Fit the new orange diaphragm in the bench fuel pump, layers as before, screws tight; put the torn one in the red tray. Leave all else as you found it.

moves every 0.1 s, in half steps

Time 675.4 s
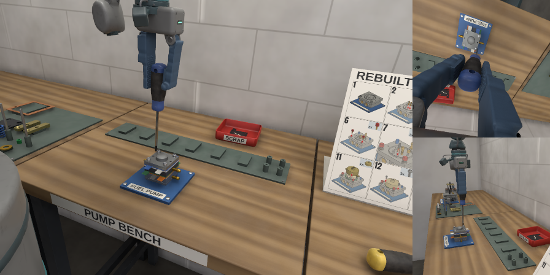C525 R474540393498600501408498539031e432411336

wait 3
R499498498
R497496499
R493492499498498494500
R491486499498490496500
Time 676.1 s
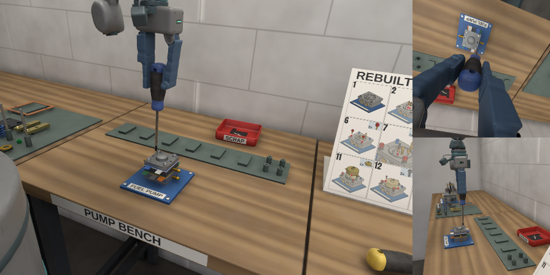C525 R474540394499600500408499539031e431411336

R493484494499464498500
R496484489500434500500
R499488484502410499500
R502492484500398498500
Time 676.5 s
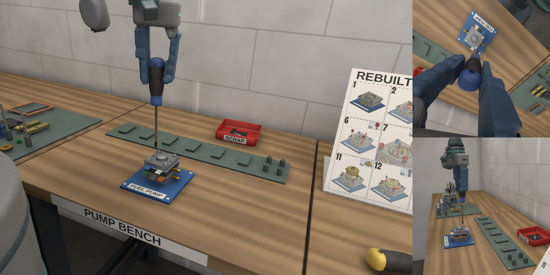C525 R473537392500600500400500499031e429410333

R504494484500394498500
R505496485500392500500
R508498486500392500500
R509498487501392498500
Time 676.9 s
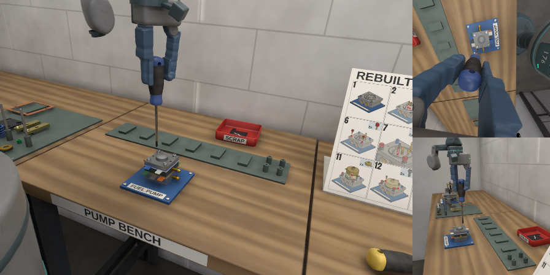C525 R475537389500600500428500430031e429410332

R513498490500392497500
R513498491501392497500
R513498494499392498500
R514498497500392500500
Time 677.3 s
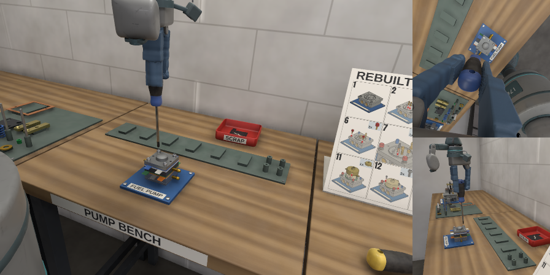C525 R477537388500600500497500400031e430410332

R514498500500398500500
R512498500502412498500
R507498498501442498500
R501498498501472498500
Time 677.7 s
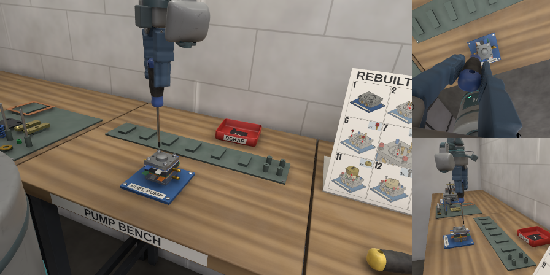C525 R480537388500600500552500415031e432410332

hold
R497498498500498500500
R497498498500498500500
hold
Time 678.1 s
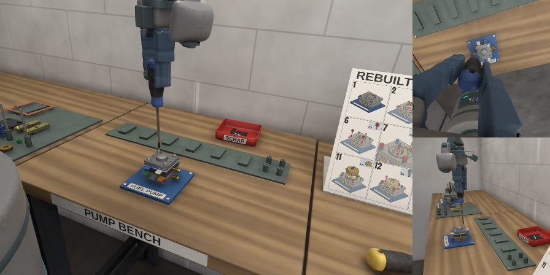C525 R480537388501600500558500419031e432410333

hold
R496498499
R494500498
R494508498
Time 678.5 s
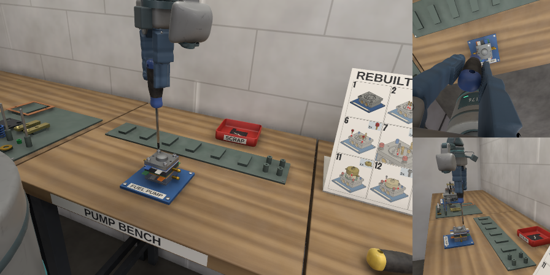C525 R480538388501600500558500419031e432410333

R497516498500508500500
R494514498500550503500
R488504496500596503500
R483504498499622502500
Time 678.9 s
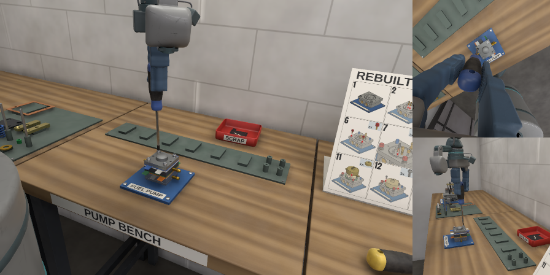C525 R478539388500600500518500402031e432411333

R484506499499626502500
R484506503500626502500
R484504504500628502500
R486504508499628503500
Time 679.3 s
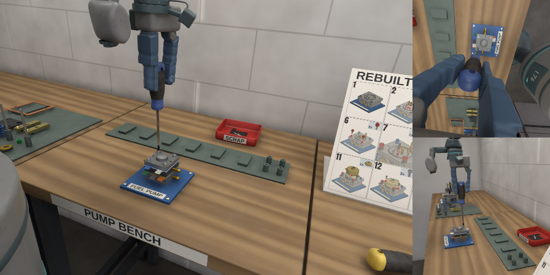C525 R476539389500600500435500424031e431410333

R488504511499628503500
R492504512499628501500
R494504510499628502500
R497504510499628502500
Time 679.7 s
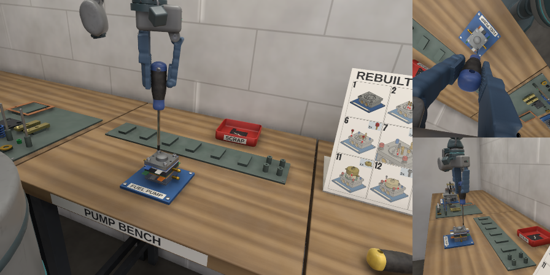C525 R475539392501600500400501504031e431411334

R499504510500628502500
R501504508500628502500
R503504507499628503500
R504504507499628503500
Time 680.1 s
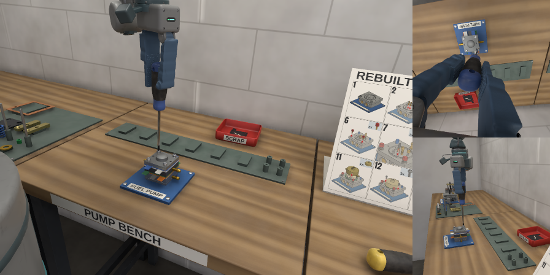C525 R476539394501600500441501581031e431411336

R506504505499628504500
R507504504500628504500
R508502502501628504500
R510502501502628504500
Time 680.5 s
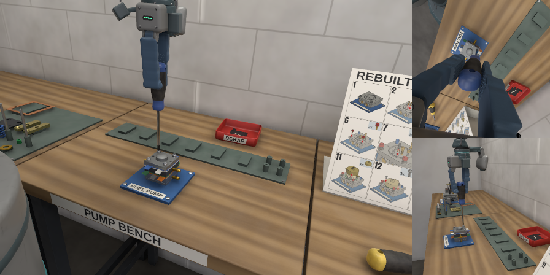C525 R478539395501600499526500596031e433412338

R512502498501628504500
R513502495501628502500
R512500492501620502500
R505500491501578501500
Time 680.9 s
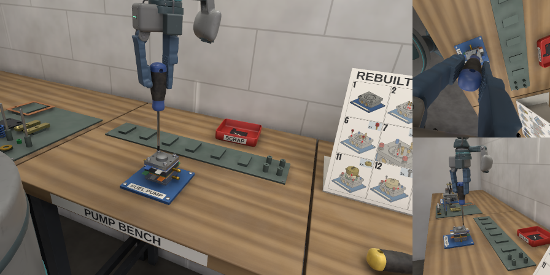C525 R481540394500600499590500544031e435413338

R500500496502532501500
hold
hold
R496494500
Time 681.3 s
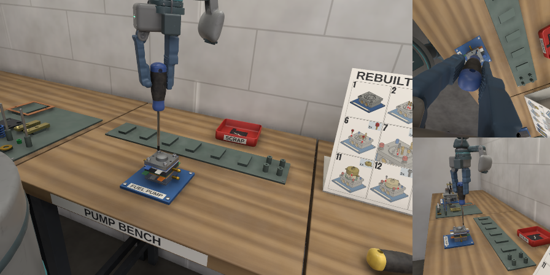C525 R481540394500600499592500539031e435413338

R496488500502492501500
R490486502502450501500
R487492505502406501500
R483496506503380499500
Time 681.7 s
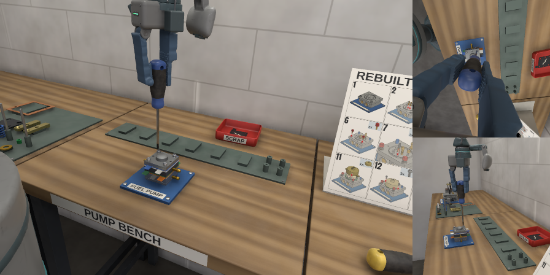C525 R480538395499600500567500574031e434412337

R482498502501374499500
R481496497502374499500
R480496493502374499500
R482496491502374500500
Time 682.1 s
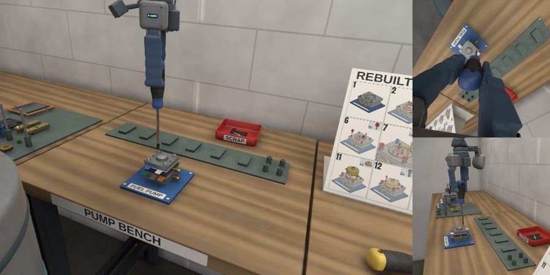C525 R476538395500600500483500599031e432411336

R485498487500374500500
R488498484500374500500
R492498482500374500500
R496498480500374500500
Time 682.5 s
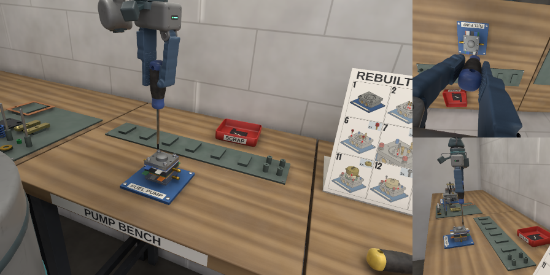C525 R474538392500600500413500549031e431411334

R499498481500374500500
R503498481502374499500
R505496483502374500500
R509496485500374498500
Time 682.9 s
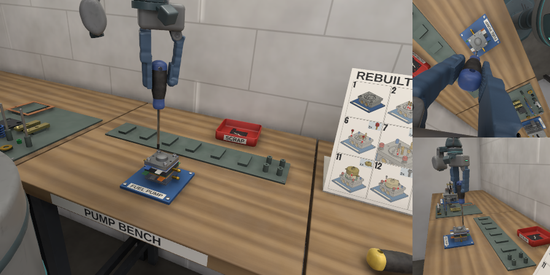C525 R475538388499600500407499462031e430410333

R512498489501374498500
R514498492501374498500
R515498495501374499500
R516496498502372499500
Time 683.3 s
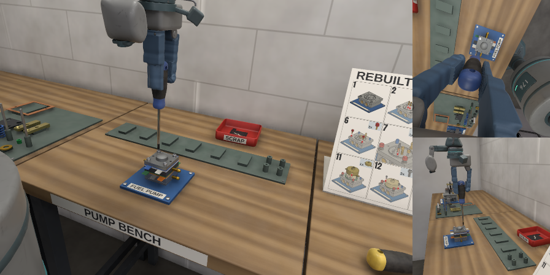C525 R479538387499600500472500404031e432410332

R514496503501372497500
R513498508502374498500
R509498509502382498500
R507498506501424498500
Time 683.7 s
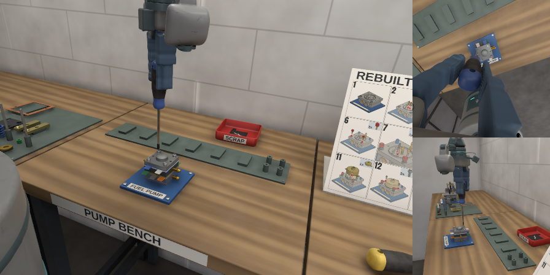C525 R481538389500600500553500416031e433411334

R502496501501470498500
hold
R497498498502498501500
hold
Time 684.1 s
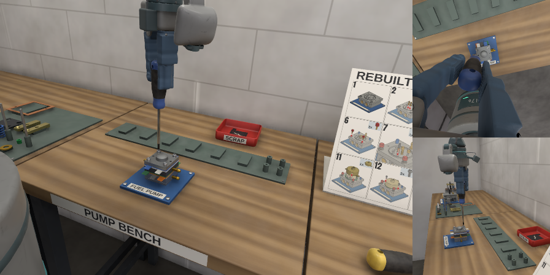C525 R482538389500600500559500419031e434411334

hold
hold
R498498496
R498504496
R497508498500508500500
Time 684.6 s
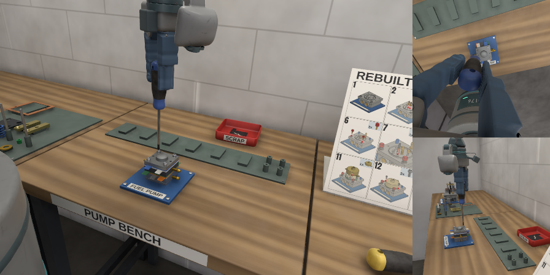C525 R482539389500600500559501419031e434411334

R492508494498550499500
R485504490498596499500
R482502490498622499500
R481502494499626502500
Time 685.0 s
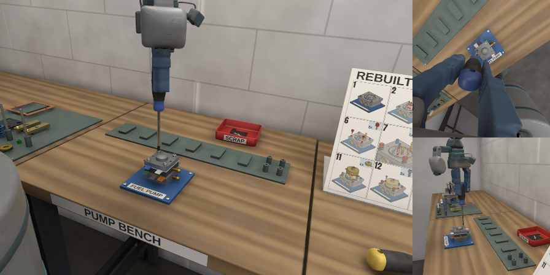C525 R480540387501600500507500400031e433411333

R482502499500626502500
R482502501500628502500
R482502505501628502500
R484502508501628502500
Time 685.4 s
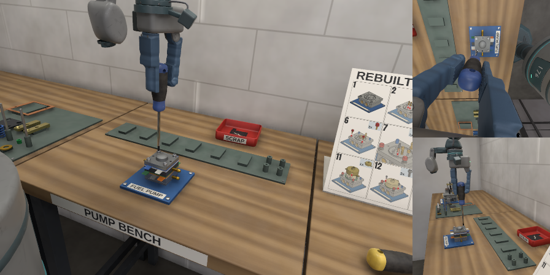C525 R476540388501600499427500432031e431410333

R486502512501628501500
R489502515502628501500
R493502515502628501500
R499502516502626500500
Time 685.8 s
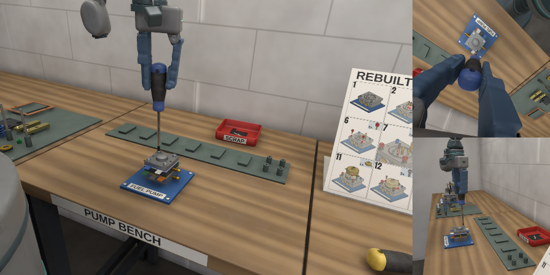C525 R474540391500600499401500516031e431411335

R502502516502626500500
R506502515502628499500
R509502513502628499500
R512502511501628499500
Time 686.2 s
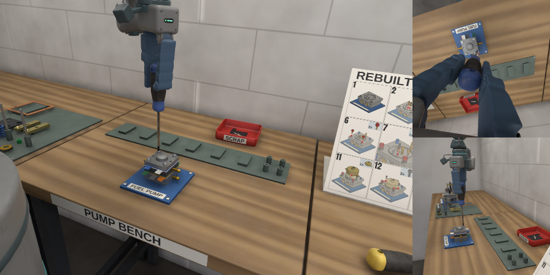C525 R475540394499600499450500587031e432412337

R515502506501628498500
R516502503501628498500
R516502499500626498500
R518502495500626498500
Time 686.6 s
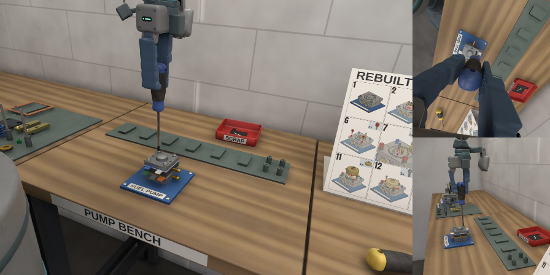C525 R478540395499600500527501596031e434412338

R515502490499628498500
R514502488499620498500
R507502490497578497500
R501502494497532498500
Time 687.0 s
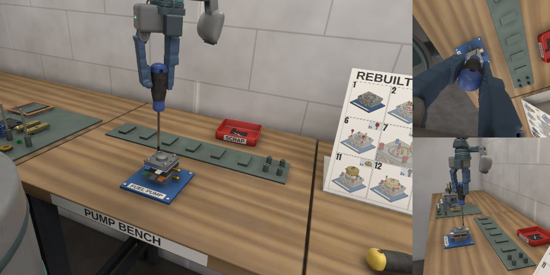C525 R482540394499600501591501541031e435413338

R499502497
hold
R499500497
R497494497
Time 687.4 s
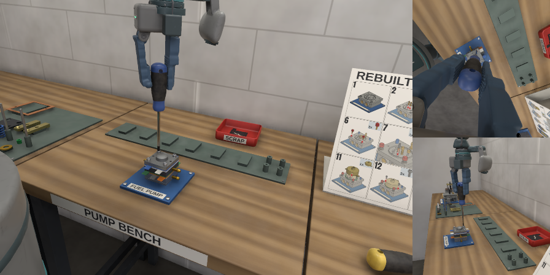C525 R482540394499600500592501538031e435413338

R497486497499492497500
R491486501501450498500
R487492505501404498500
R481496505500378500500
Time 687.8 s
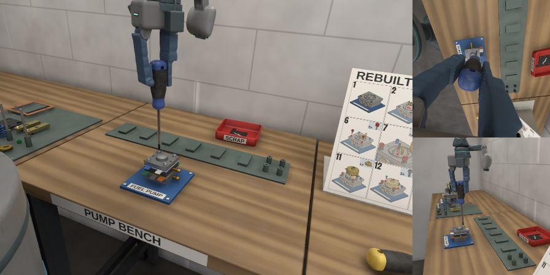C525 R480538394500600500575500567031e434412337

R480496504500374500500
R479496498501376502500
R480498493503376501500
R482498491502374500500
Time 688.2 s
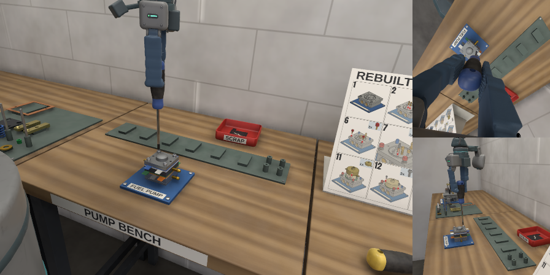C525 R476538394500600500484500599031e432411336

R485498487502374500500
R488498484500374500500
R492498482500374500500
R495498482500374500500
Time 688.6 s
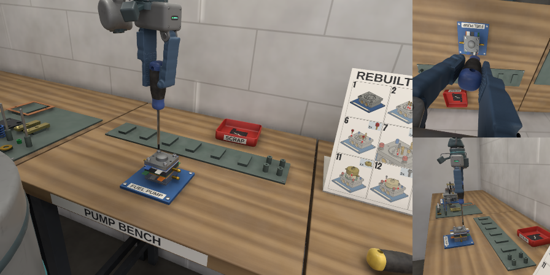C525 R474538391500600500413500549031e431410334

R499496481500374500500
R504496483500374500500
R505498483500372498500
R509498486500372498500
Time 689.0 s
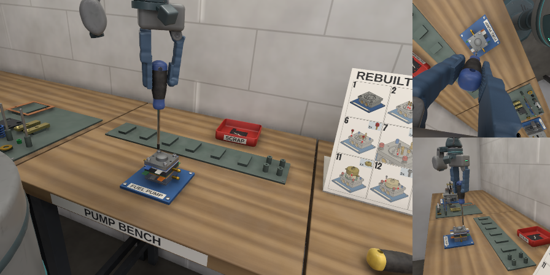C525 R475538388500600500408500462031e430410333

R512498489501374498500
R514496492500374500500
R515498495501374499500
R514496500502374499500
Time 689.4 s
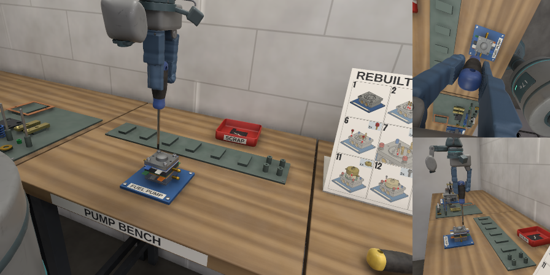C525 R479538387500600500472500404031e431410333

R514496503502374499500
R513496506500374498500
R512498509502382498500
R506498508502422499500
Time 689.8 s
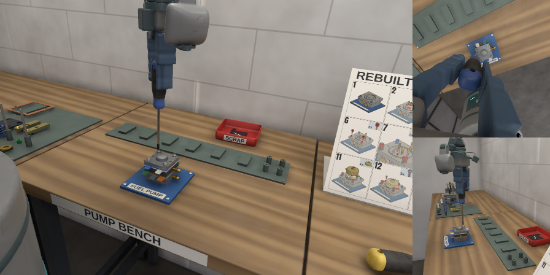C525 R481538389500600499546499411031e433411334

R501498503
hold
R497498498500500500500
hold
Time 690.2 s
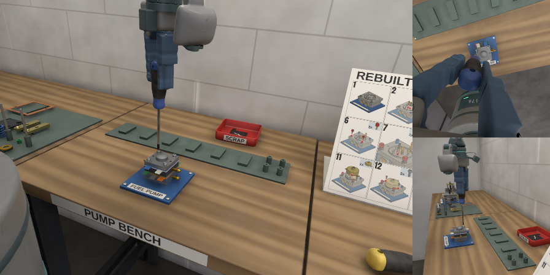C525 R482538389500600500558500419031e433411334

hold
hold
R500498497500498500500
R500504497
R497510498500508500500
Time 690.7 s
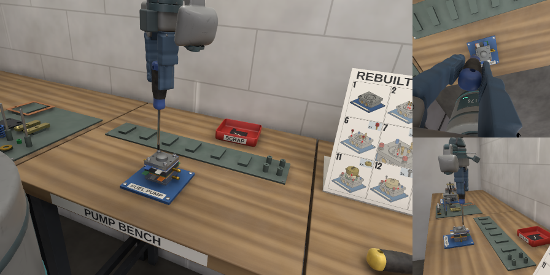C525 R482539389500600500559500419031e434411334

R492508494500550500500
R486502488500596500500
R483502489499622502500
R482502492499626502500
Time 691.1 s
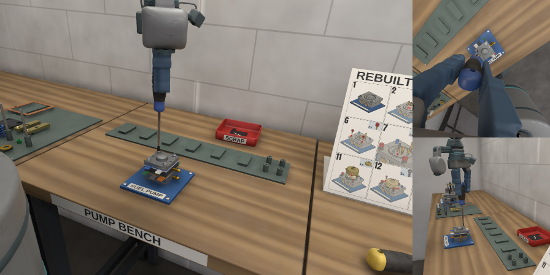C525 R480540387500600500507500400031e433411334

R480502496498626502500
R480502501498628502500
R481502505501628502500
R483502507501628502500
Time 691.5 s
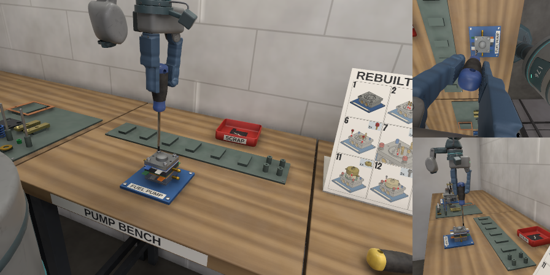C525 R477540388500600499434500425031e431410333

R485502510501626501500
R487502514502628501500
R493502517502628501500
R497502516502628500500
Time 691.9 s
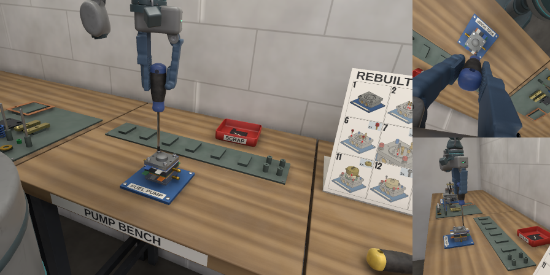C525 R474540390500600499401501516031e431411335

R502502516502626500500
R506502515502626499500
R509502513502628499500
R512502511501628499500
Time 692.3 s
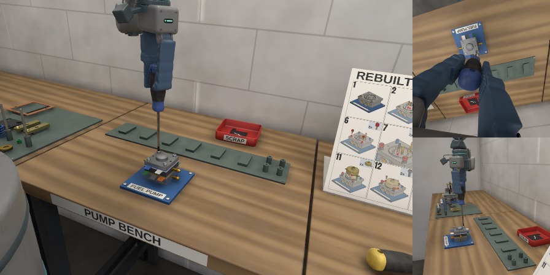C525 R475540394499600499450501587031e432412337

R515502506501628498500
R518502503501626498500
R518502499500628498500
R518502495500628498500
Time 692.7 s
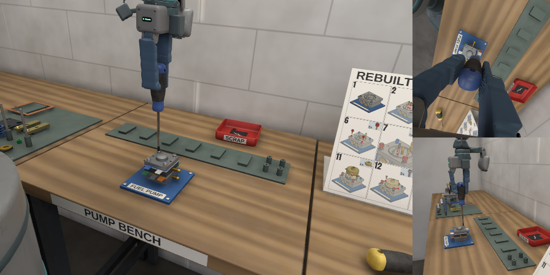C525 R479540395498600500537501593031e434413338

R516500492499628496500
R514500488498618497500
R508500491497576497500
R503500495498530499500
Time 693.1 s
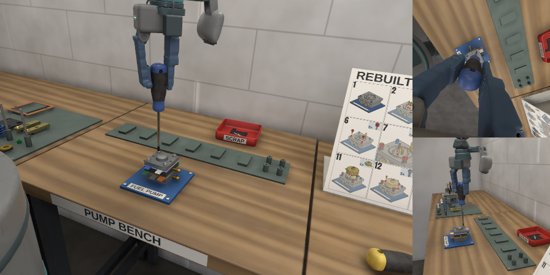C525 R481540394499600501591501541031e435413338

R499500497499506497500
R499500497499500497500
hold
hold
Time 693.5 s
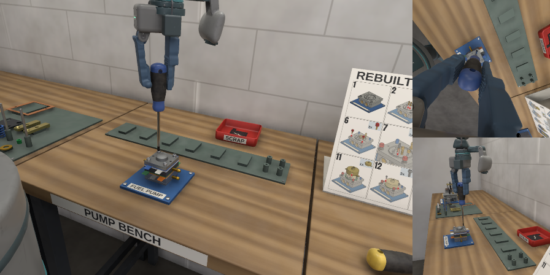C525 R481540394499600500592501538031e435413338

R499492497
R497486497499490497500
R491486501499450497500
R485492504501404498500
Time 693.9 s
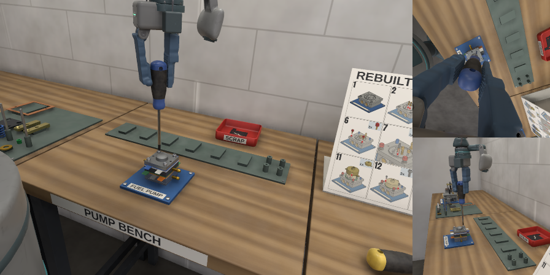C525 R481538394500600500587500550031e434412337

R481496505500378500500
R480498501501374501500
R479498498501374502500
R480498493503376501500
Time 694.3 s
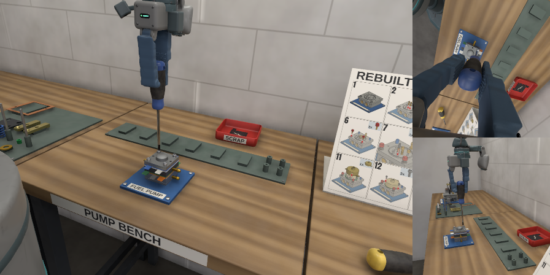C525 R478538395500600500517500599031e433412337

R482496491502374500500
R485496487502374500500
R488496484500374500500
R492498482500374500500
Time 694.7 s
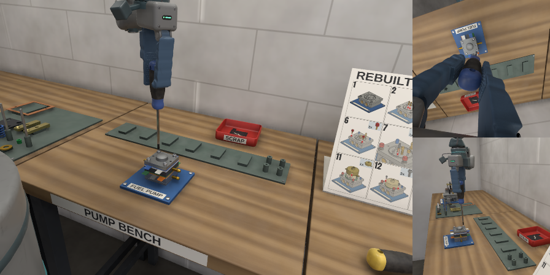C525 R475538393500600500443500582031e431411335

R496498480500374500500
R501498480500374500500
R503498481502374499500
R507498483502374498500
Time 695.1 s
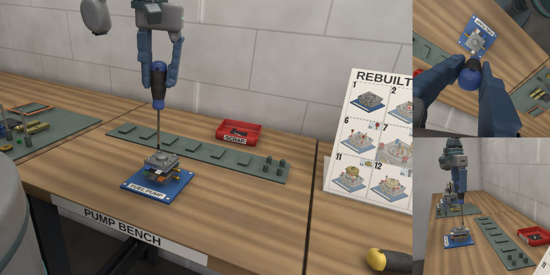C525 R475538389499600500400499495031e430410333

R511498487500374498500
R512496489501374498500
R515496494501372498500
R515496495501372499500
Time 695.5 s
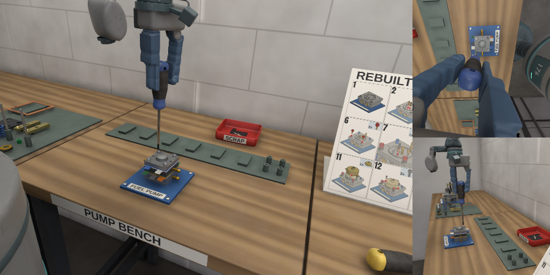C525 R478538387500600500442500419031e431410332

R514498500499374498500
R515498505499374498500
R514498510502374498500
R511498511502382498500
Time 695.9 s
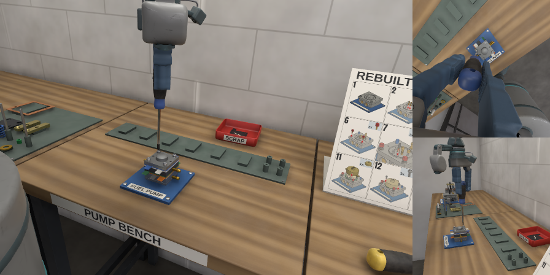C525 R481538388500600499527499404031e433411334

R505496506502424499500
R499496502501468498500
R498498499
R498498499500500500500
